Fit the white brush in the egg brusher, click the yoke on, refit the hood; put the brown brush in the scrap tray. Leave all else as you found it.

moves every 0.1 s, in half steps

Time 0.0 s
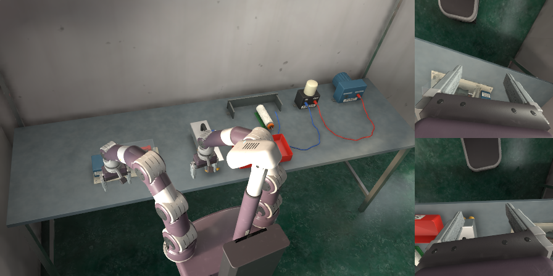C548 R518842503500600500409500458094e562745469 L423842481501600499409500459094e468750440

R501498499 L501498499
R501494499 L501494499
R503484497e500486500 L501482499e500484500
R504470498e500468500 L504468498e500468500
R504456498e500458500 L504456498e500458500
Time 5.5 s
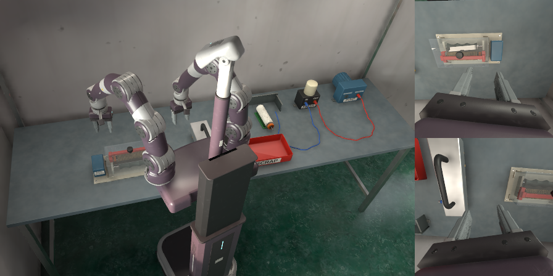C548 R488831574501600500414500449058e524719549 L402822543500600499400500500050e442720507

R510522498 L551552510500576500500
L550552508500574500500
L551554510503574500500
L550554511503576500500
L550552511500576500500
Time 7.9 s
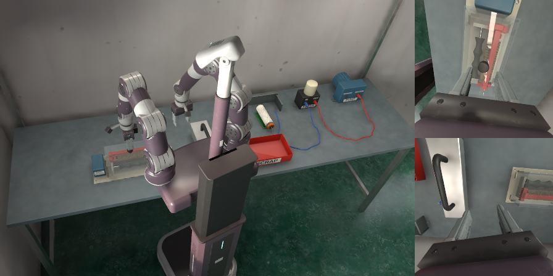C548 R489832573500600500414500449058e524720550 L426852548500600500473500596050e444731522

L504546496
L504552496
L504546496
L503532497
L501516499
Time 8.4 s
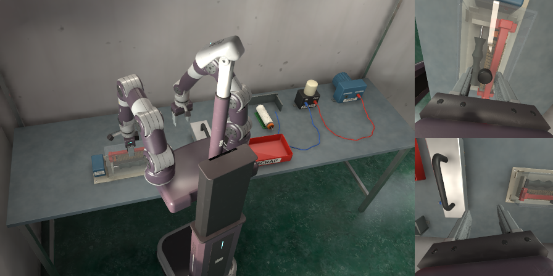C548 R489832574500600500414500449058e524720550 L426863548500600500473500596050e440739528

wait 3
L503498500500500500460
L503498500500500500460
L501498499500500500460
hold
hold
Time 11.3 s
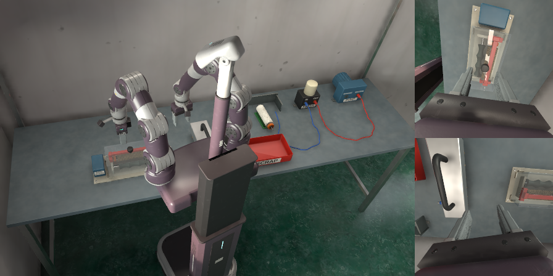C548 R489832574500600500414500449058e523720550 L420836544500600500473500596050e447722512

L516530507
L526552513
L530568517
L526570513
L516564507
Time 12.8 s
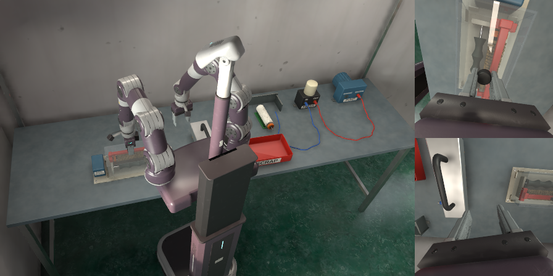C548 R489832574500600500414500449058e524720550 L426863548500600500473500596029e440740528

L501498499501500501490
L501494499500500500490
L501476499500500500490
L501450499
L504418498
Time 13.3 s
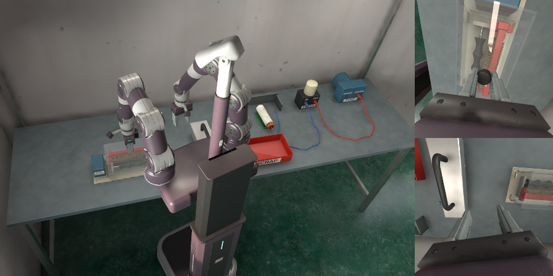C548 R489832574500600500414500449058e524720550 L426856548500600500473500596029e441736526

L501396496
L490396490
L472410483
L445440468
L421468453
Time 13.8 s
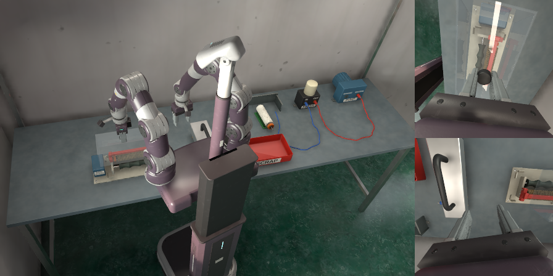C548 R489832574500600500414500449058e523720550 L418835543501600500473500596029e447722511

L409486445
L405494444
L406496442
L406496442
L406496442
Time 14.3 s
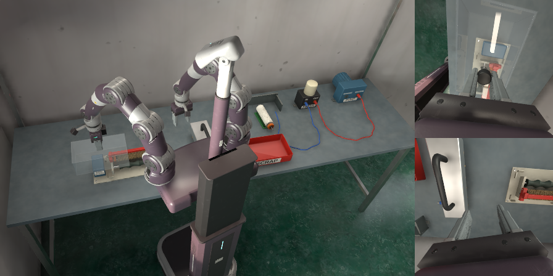C548 R489832573500600500414500449058e524720550 L392834528501600501473500596029e434724505

L406496442
L406496442
L406496442
L405494441499500504500
L406496442
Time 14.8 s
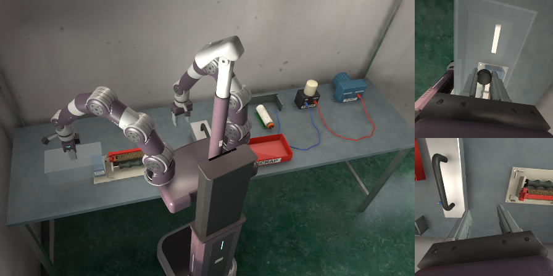C548 R489832573500600500414500449058e524720550 L367834513501600500473500596029e420731498

L407502444
L410514447
L428540457
L449568469
L474588484
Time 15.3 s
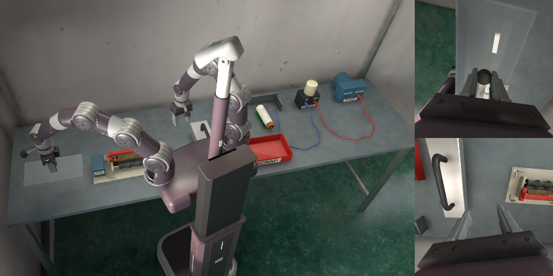C548 R489832573500600500414500449058e524720550 L348846502500600500473500596029e406746493

L491596495
L501584499
L504564498
L503540500
L503522500
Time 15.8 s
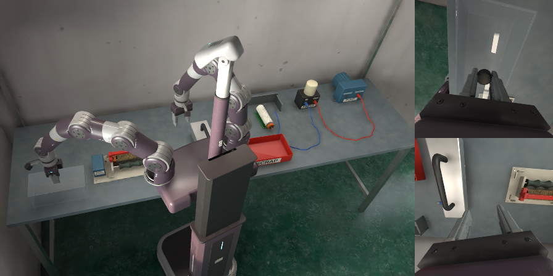C548 R489832573500600500414500449058e524720550 L347865501500600500473500596029e399759494

L503508500
hold
hold
hold
L503496500500500500519
L503498500
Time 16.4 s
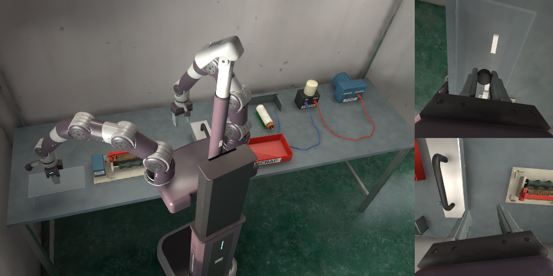C548 R489832573500600500414500449058e524720550 L347866502500600500473500596029e399761494

hold
L504498498
hold
L504486498
L504466501
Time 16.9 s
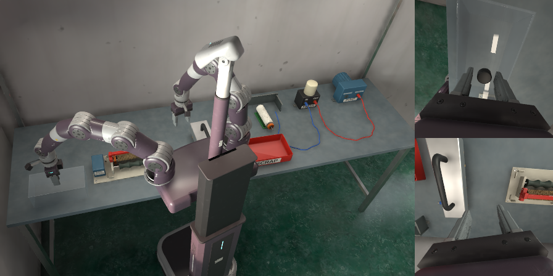C548 R489832573500600500414500449058e524720550 L347864501500600500473500596048e399760494

L516450509
L535442519
L556454533
L577476550
L587492556
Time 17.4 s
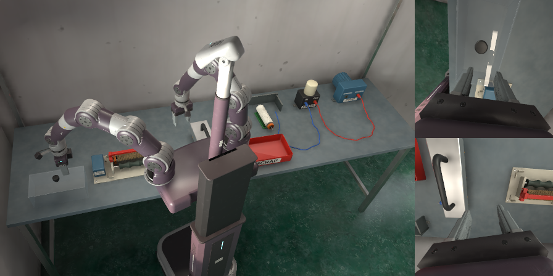C548 R489832573501600500414500449058e524720550 L360854510499600500473500596048e407747498

L591496558
L591498558
L591500558
L591500558
L591498558501500499500
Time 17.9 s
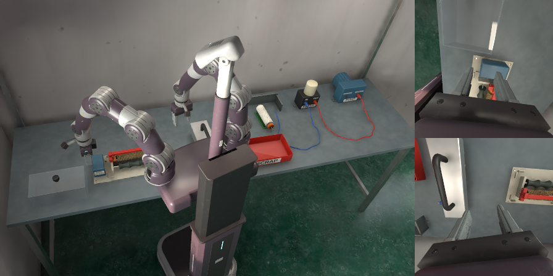C548 R489832573501600500414500449058e524720550 L384854526499600499473500596048e419739507

L593498559
L593500559
L591500558
L591500558
L591500560
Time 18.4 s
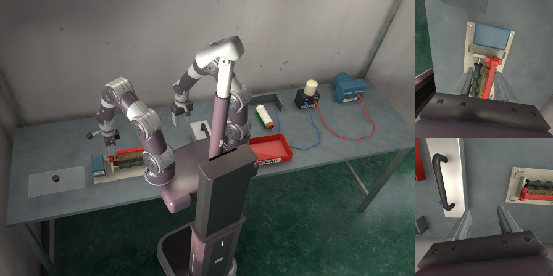C548 R489832573501600500414500449058e523720550 L407854542499600499473500596048e432735517

L593502559
L583516552
L567538543
L545556528
L523568513
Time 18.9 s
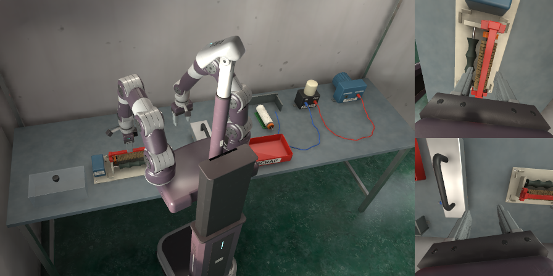C548 R489832574500600500414500449058e524720550 L424863553499600499473501596048e440740529

L509560505
L504542501
L501522499
L501508499
hold
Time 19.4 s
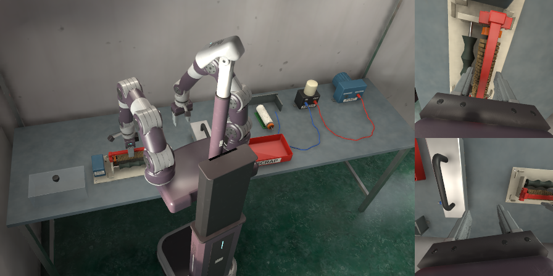C548 R489832573500600500414500449058e524720550 L425871553499600500473500596048e438747534

hold
L501498499501500499460
L501498499501500499460
L501498499500500500470
hold
hold
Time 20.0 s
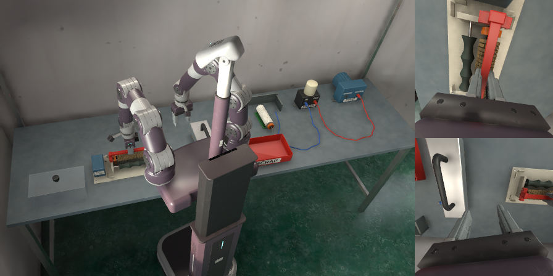C548 R489832574500600500414500449058e524720550 L425871553500600500473500596015e438747534

L503494497
L501488499
L503480497
L503472497
R498500493500506500500 L503458497
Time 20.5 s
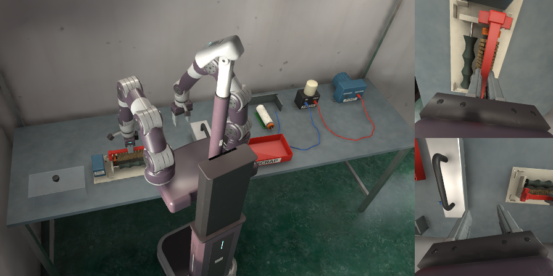C548 R489832573500600500414500449058e524720550 L425868553500600500473500596015e439745532

R486506492500514500500 L501448499
R463514490500530500500 L491430492
R443522482500548500500 L480414481
R427526476501562501500 L460424460
R420528472500568503500 L443448438
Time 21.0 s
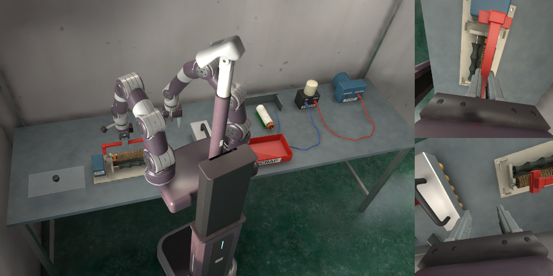C548 R475838569501600500401501488058e514725550 L419849547500600501473500596015e441732521

R415528470500570503500 L429472426
R414530472500572503500 L424490423
R416530473500572503500 L422498422
R416530473500572503500 L422500422
R418530473500572503500 L422498422
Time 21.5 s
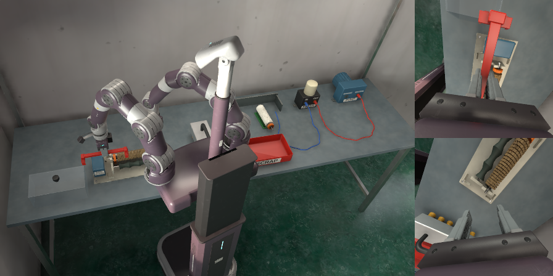C548 R452846562501600500414501552058e498737548 L398847527501600501473499596015e431730508

R418530473500572503500 L424498421
R418532473500570503500 L422498422
R417534472500570503500 L425498425497500503500
R427540476500564503500 L438498437
R441548481500552503500 L459498456
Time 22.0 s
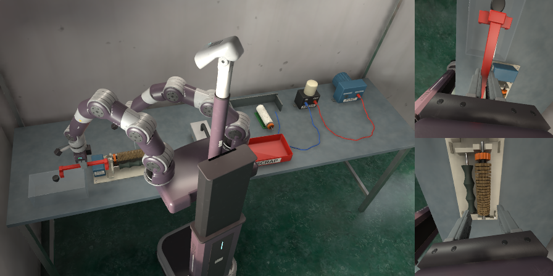C548 R430856555501600500461500592058e484753545 L379847509501600501473500596015e421733498

R461546489500534503500 L479498475
R483536495500518503500
R496522499
R501508499500502503500
R501500499
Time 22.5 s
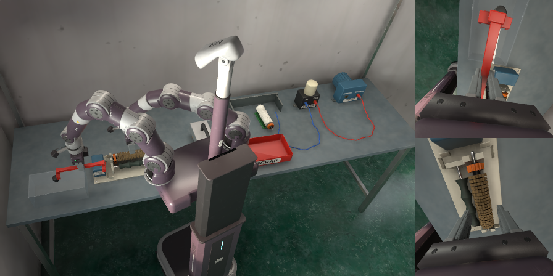C548 R426863554500600500472500596058e479763544 L377847507500600500473500596015e420734496

hold
hold
R504508498
R506526497
R507542496
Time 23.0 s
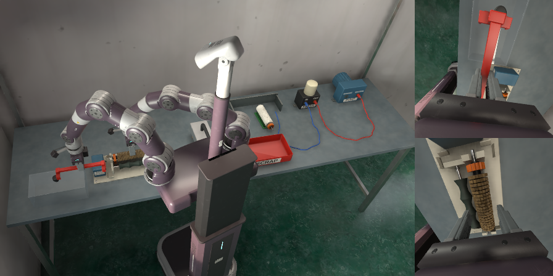C548 R427868554500600500472500596058e479764544 L377847507500600500473500596015e420734496

R507550496
R504546498
R503536500
R503520500
R504508498
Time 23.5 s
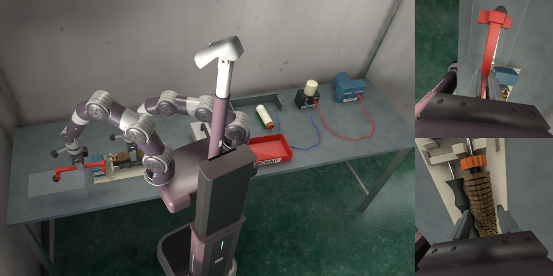C548 R427877553500600500472500596058e477772545 L377847507500600500473500596015e420734496

hold
hold
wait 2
R503498500500500500460
R503498500500500500460
R503496500500500500460
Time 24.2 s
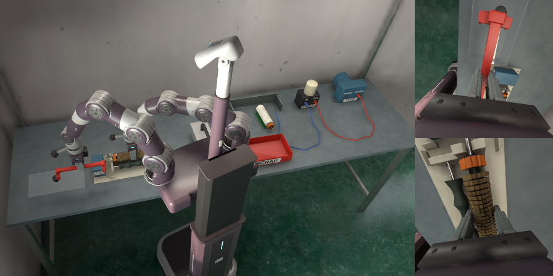C548 R427877554500600500472500596045e477773545 L377847507500600500473500596015e420734496

R504498496500500500490 L503498497
R504492496500500500490
R503472497500500500490
R504446498
R508416500 L504496498
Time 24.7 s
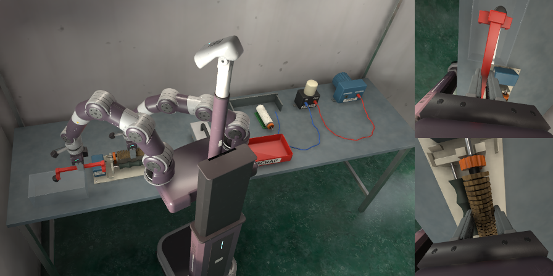C548 R427872554500600500472500596045e478768544 L377847507500600500473500596015e419734496

R514394505
R527390512
R543396521
R563412529
R581428537
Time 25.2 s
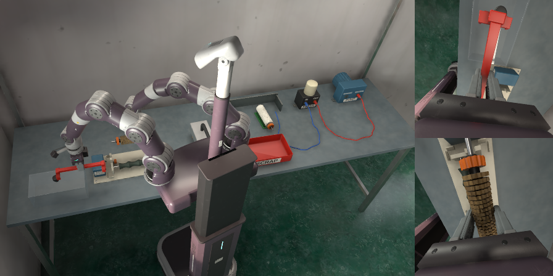C548 R436846558499600500472500596045e489745546 L377847507500600500473500596015e419734496

R594448543
R599466546
R604482547
R605492549
R606496550501502499500
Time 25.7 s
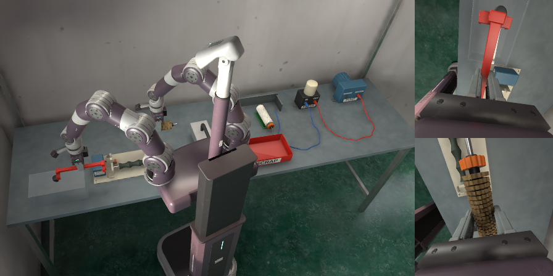C548 R461838570499600500472500596045e506731551 L377847507500600500473500596015e419734496

R608498549
R608498549
R606496550
R606498550
R606498550
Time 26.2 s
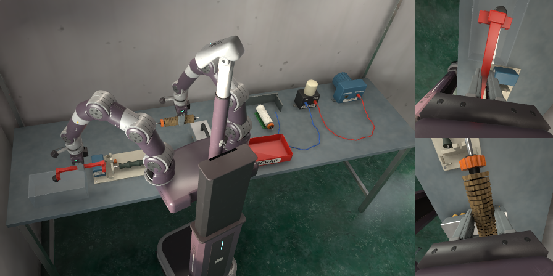C548 R489838583499600500473500596045e521725557 L377847507500600500473500596015e419734496

R608498549
R608498549
R608498549
R609498547
R609498541500502497500
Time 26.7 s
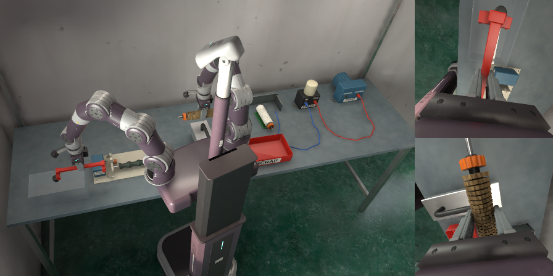C548 R517838596499600500473500596045e535723563 L377847507500600500473500596015e419734496

R612498533
R615498520
R618498503
R615498482
R611498464
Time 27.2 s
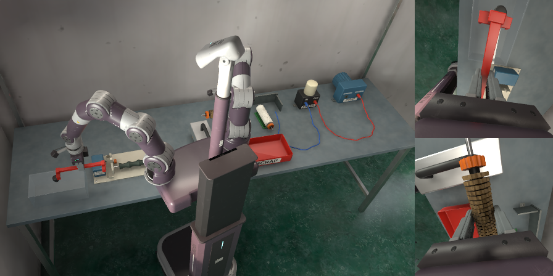C548 R546838600499600500474500596045e550722564 L377847507500600500473500596015e419734496

R601498444
R592500430
R586508425500502497500
R582522424e543502486
R572546428e553520511
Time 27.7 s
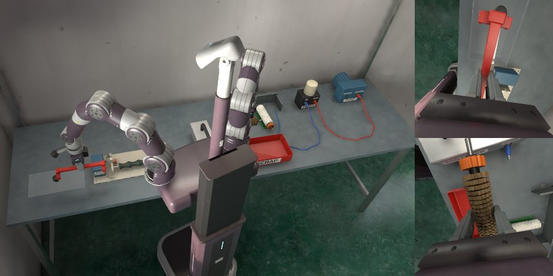C548 R570841582499600501474499597045e562720557 L377847507500600500473500596015e419734496

R561566437e565538533
R545584455e565562542 Le501498499
R529590472
R514572485
R504546493
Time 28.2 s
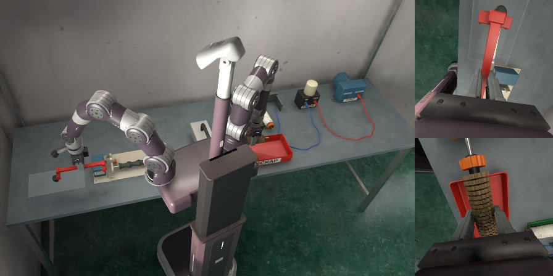C548 R580862572500600500474500597045e577735567 L378847507500600500473500596015e419734496

R501520496
hold
R501498499
hold
R506500500
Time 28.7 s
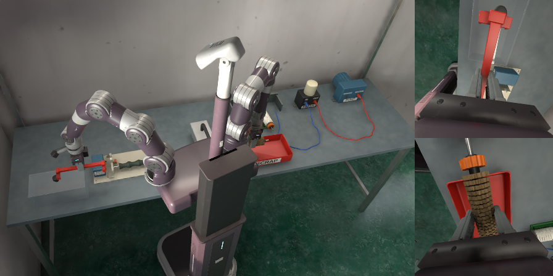C548 R580864572500600500474500597045e579738569 L377847507500600500473500596015e419734496

R521498503
R541500508e534502504 Le500502500
R567508513
R586522517
R577546514
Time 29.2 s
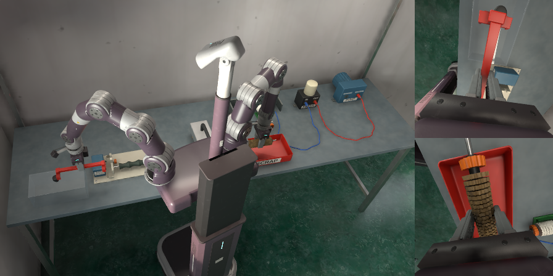C548 R594867575500600500474500597045e589741569 L377847507500600500473500596015e419734496

R557566512
R531570507
R511560502
R500540500
R497522497
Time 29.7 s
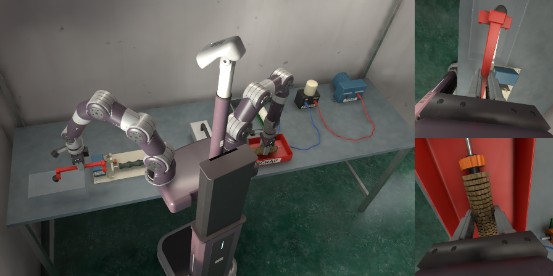C548 R602883577500600500474500597045e599757573 L378847507500600500473500596015e419734496

R499510499
hold
hold
R501498499
hold
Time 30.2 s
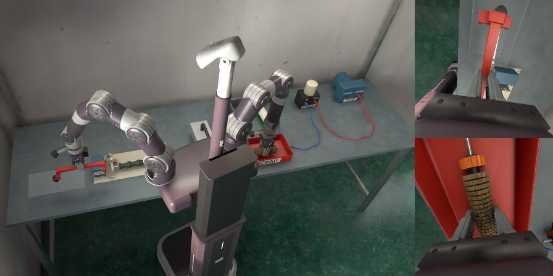C548 R602884577500600500474500597045e599758574 L378847507500600500473500596015e419734496

hold
hold
R500500500500500500515
hold
hold
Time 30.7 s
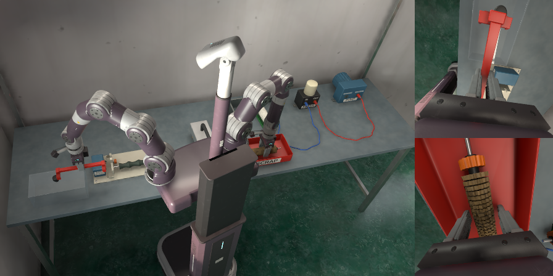C548 R602885577500600500474500597060e599758574 L378847507500600500473500596015e419734496

hold
R499496499
R499478499
R500456500e494458495 Le500502500
R502428504500496500500
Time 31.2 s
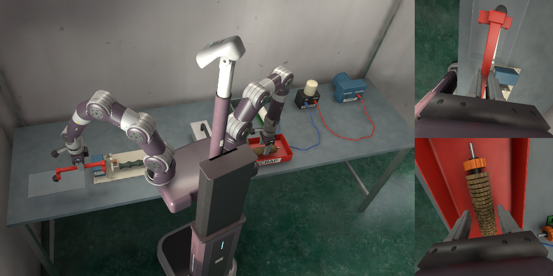C548 R601878577500600500474500597060e598753573 L378847507500600500473500596015e419734496

R503408514500490500500
R507420539500474500500
R512446569500456500500
R516474597500438500500
R520492614500428500500
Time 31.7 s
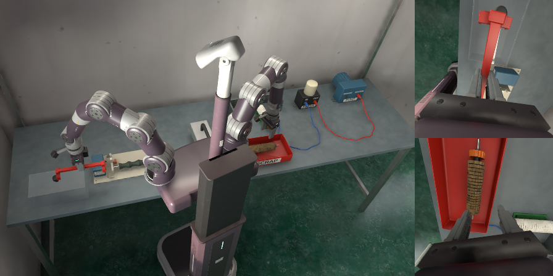C548 R604863594500600500440500580060e589740574 L377847507500600500473500596015e419734496

R520500620499424501500
R520500620500424500500
R520500617503424500500
R520500617503424500500
R520500617500424500500
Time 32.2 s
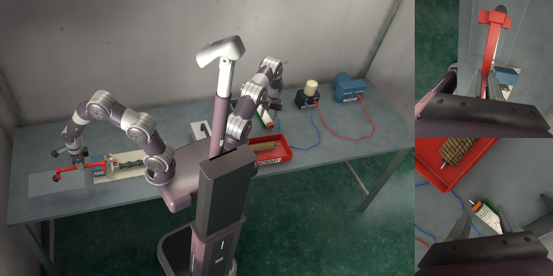C548 R609863626500600499402500521060e587751587 L378847507500600500473500596015e419734496

R520502617500426500500
R518510604503434500500
R516520586503444500500
R510528556503462500500
R505530527503482500500
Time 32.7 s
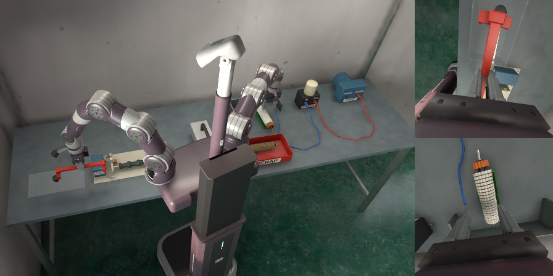C548 R613868649500600499404499472060e587770598 L378847507500600500473500596015e419734496

R502520507503494500500
hold
R501500499501500499500
hold
hold
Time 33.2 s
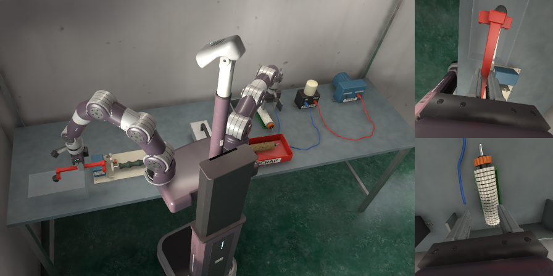C548 R613869650500600500405500470060e588773599 L378847507500600500473500596015e419734496

R490506488
R478518480500498500500
R482540484
R490560490
R498556496e505538510 Le500502500
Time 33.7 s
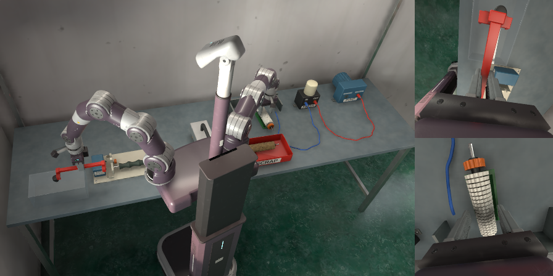C548 R609880647500600499405500469060e587776600 L377847507500600500473500596015e419734496

R501540499
R501520499
hold
hold
hold
